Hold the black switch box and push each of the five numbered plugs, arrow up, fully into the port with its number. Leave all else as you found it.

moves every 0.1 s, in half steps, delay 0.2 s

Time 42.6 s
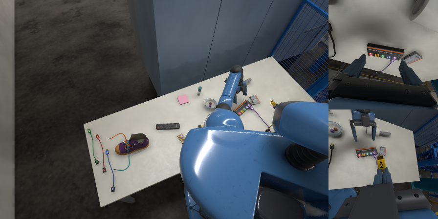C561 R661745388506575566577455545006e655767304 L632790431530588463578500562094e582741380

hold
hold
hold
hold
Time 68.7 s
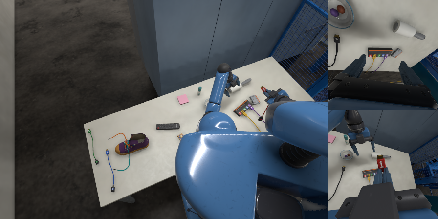C561 R645725400496560580575449543006e647762322 L619770436547588493571467563094e566750371

hold
hold
hold
hold
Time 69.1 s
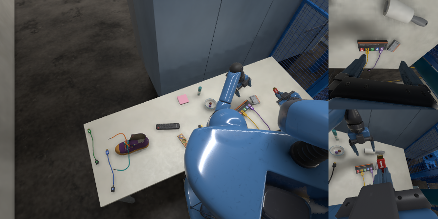C561 R657724397501560580577449538006e655762319 L632770435547588490574467559094e576750373

hold
hold
hold
hold
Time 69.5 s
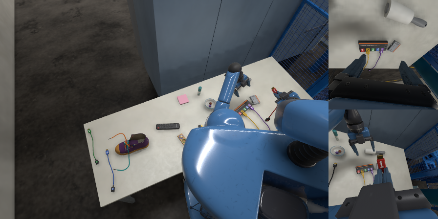C561 R655724397501560580576448538006e654762319 L631770435548587490574466559094e576750373

hold
hold
hold
hold
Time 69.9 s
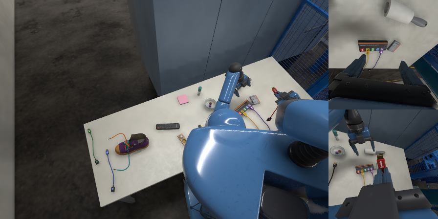C561 R655724397501560580576448538006e655762319 L631770435548587490574466559094e576750373

hold
hold
hold
hold
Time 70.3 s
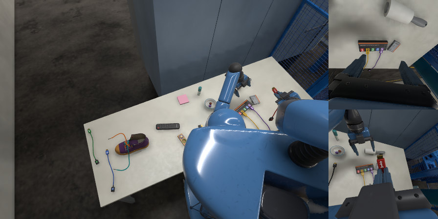C561 R656724397501560580577448538006e655762319 L632770435548587490574467559094e576750373

hold
hold
hold
hold
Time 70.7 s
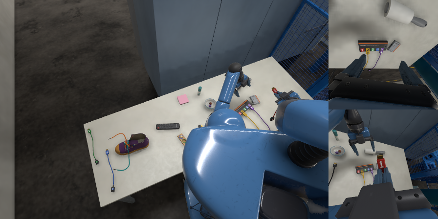C561 R655724397501560580576448538006e655762319 L631770435548587490574466559094e576750373

hold
hold
hold
R500504500508500501500 L505530492494500503500
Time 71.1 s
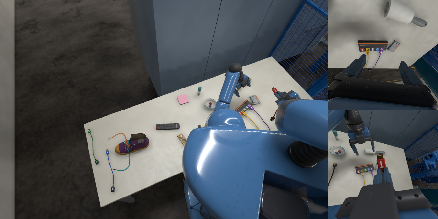C561 R656724397501560580576448538006e655762319 L631770435548587490574467559094e576750373

R498510502516500500500 L510560485487502509500
R496522502516500500500 L512576479478502514500
R496534502 L512580477474502517500
R492556501490500501500 L510588479470502519500
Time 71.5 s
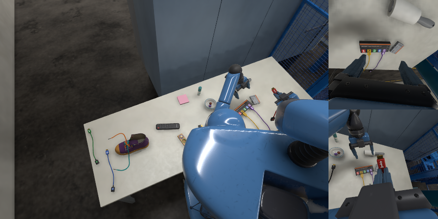C561 R655726398501555584576446535006e654766310 L633779433544589483576474560094e577750373

R490578499472500501500 L510592481472502519500
R488584499466500502500 L507584487483500512500
R488582499464500502500 L503570492493500505500
R488580495464500500500 L501548492
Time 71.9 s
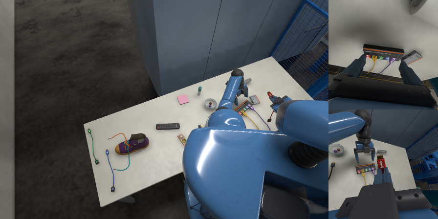C561 R654738398501561579577449539006e654767306 L635796429532588465578496562094e582744377

R489580493466500500500 L501530490
R489584493466502502500 L501522488
R488590495464502502500 L501530486
R488596499464500502500 L502530484
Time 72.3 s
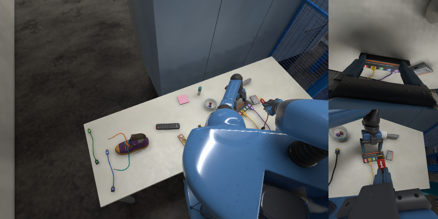C561 R651756397500580560577462551006e653767307 L636807428530588463578500562093e583742379

R488598499464500502500
R488598499466500502500
R490598497466500500500
R490600495466500498500
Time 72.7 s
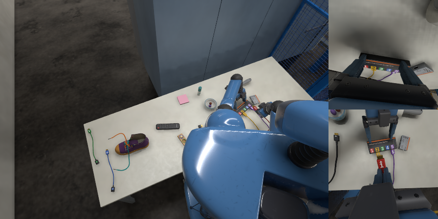C561 R648780396499595532578481559006e652766309 L636807427530588463578500562093e584742379

R490596495466500498500
R494578497472500499500
R498558500480500500500 L502532484
R500532500490500501500
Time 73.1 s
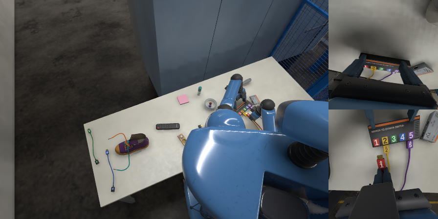C561 R646799395500600510578494562006e651765313 L636807427530588463578500562093e584742379

hold
hold
hold
hold
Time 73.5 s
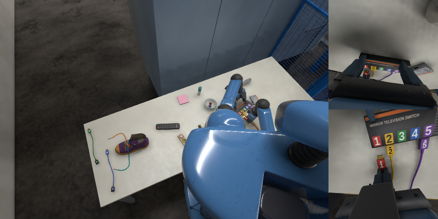C561 R645807394500600500578500562006e651764316 L636807427530588463578500562093e584741379

hold
hold
R506502505
hold
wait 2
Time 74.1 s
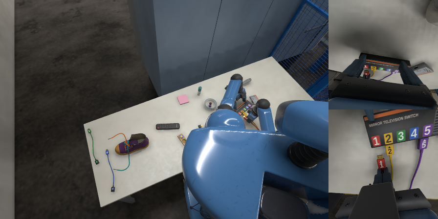C561 R646807394500600500578500562006e651764316 L636807427530588463578500562093e584741379

R497506508
R491512513
R488514515
R491514513
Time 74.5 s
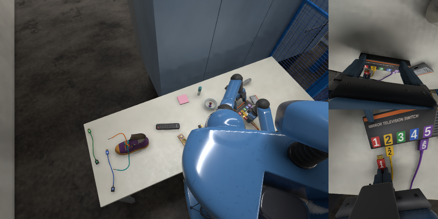C561 R645808395500600500578500562006e651763317 L636807427530588463578500562093e584741379

R493508511
R493502511
R493500511
R495500512
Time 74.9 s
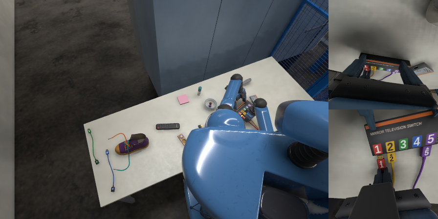C561 R643810398500600500578500562006e650762319 L636807427530588463578500562093e584742379

R497500510
hold
hold
R495500512504498502500 L504532482498498500500
R492498515 L504532482498496500500
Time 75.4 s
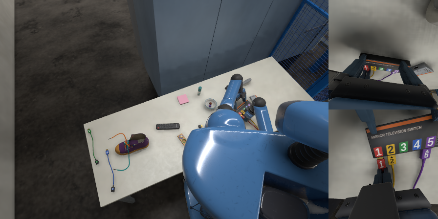C561 R642810398500600500578500562006e650762320 L636807427530588463578500562093e584742379

R488496519504500502500
R486494523506500505500 L504532480498494500500
R488496521
R490496515
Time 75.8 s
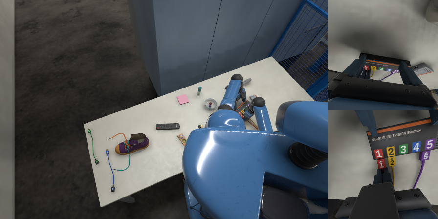C561 R641810399500600500578500563006e649761321 L636807427529588463578500562093e584742379

R497498508502500500500 L504530482496498498500
R504502500500500498500 L504530484496500498500
R504502498498500500500
R504502498
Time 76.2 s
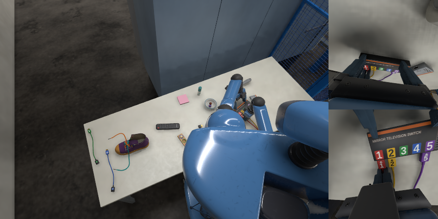C561 R641810400500600500578500563006e649761321 L636807427530588463578500562093e584742379

hold
hold
R504502498498500500514 L499514492
R504498500500500500500 L498496500
R504474500506502501500 L500470502506500499500
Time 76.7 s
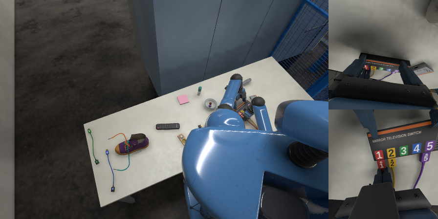C561 R641810400500600500578500563006e649761321 L636807427530588462578500562093e583742379

R502448502512504501540 L500442504513500495500
R500434502516514502540 L491424505519502490500
R498434502518524504538 L481416508528504487500
R493438505517530506500 L468424515531504487500
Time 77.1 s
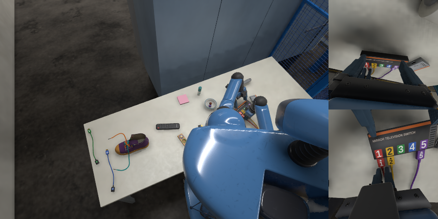C561 R642803400499600506580497560026e650762319 L636798428532589468578494562094e581747374

R493444505515532508500 L455436523531504489500
R491450509513530509500 L440452532533504493500
R487452511513530509500 L424468536532504497500
R481454510513530511500 L414482537528506501500
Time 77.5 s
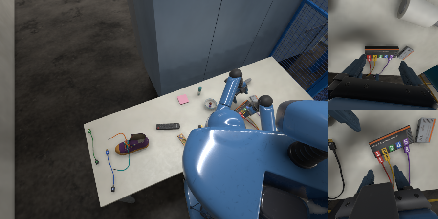C561 R640789401497598519591495540057e650763317 L628782432539591489579473555094e574754368

R477458510511530511500 L406492538524506504500
R472460513509532513500 L404498536519506506500
R468464515507532515500 L404500536515506508500
R464472516503530514500 L404502536511506507500
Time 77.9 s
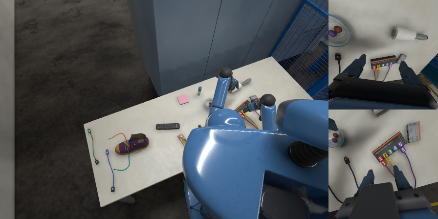C561 R637780403495596528598499520057e649763318 L611779440539592505581464546094e568757367

R460476518501530514500 L406500536508504505500
R458480518501532514500 L421500528502502504500
R454484517499532514500 L438500520497502506500
R452490515495532514500 L467500511498502504500
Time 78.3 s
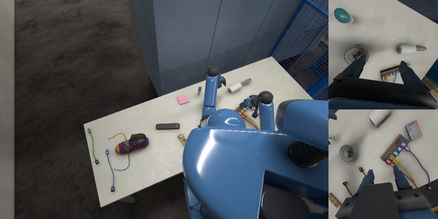C561 R629773407492594532599510496057e646761321 L589779448535593512584463539094e560756368

R452492517493532513500 L492500503
R452496517491532511500
R448498519487530509500
R444500518485530507500
